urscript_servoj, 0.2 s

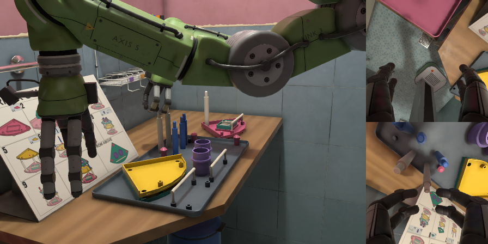R joints -11 18 43 44 51 -114 -99, 630 -27 144, 15 27 -95, -87 49 0, 32, tips 18 -24 131, 18 24 130, -18 23 130, -18 -24 131. L joints 46 -36 92 59 114 155 -156, 330 452 196, 0 0 -100, 71 -70 0, 126, tips 18 74 147, 18 -74 147, -18 -74 147, -18 74 147. Torso joints 762. Base. Camera -141 731 409, 63 -73 -27, -77 -64 -4
servoj([-0.1977, 0.3185, 0.7536, 0.7636, 0.8943, -1.9953, -1.7348]) # right
rq_move(190) # right
set_thumb([0.018, -0.024, 0.131]) # right
set_index([0.018, 0.024, 0.130]) # right
set_middle([-0.018, 0.023, 0.130]) # right
set_ring([-0.018, -0.024, 0.131]) # right
servoj([0.7995, -0.6206, 1.6143, 1.0223, 1.9964, 2.7008, -2.7218]) # left
rq_move(0) # left
set_thumb([0.018, 0.074, 0.147]) # left
set_index([0.018, -0.074, 0.147]) # left
set_middle([-0.018, -0.074, 0.147]) # left
set_ring([-0.018, 0.074, 0.147]) # left
set_torso([0.762])
set_base([0.000, 0.000, 0.0000])

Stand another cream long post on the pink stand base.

servoj([-0.1986, 0.3226, 0.7070, 0.7632, 0.8607, -1.9333, -1.7761]) # right
set_thumb([0.018, -0.025, 0.131]) # right
set_index([0.018, 0.024, 0.131]) # right
set_middle([-0.018, 0.024, 0.130]) # right
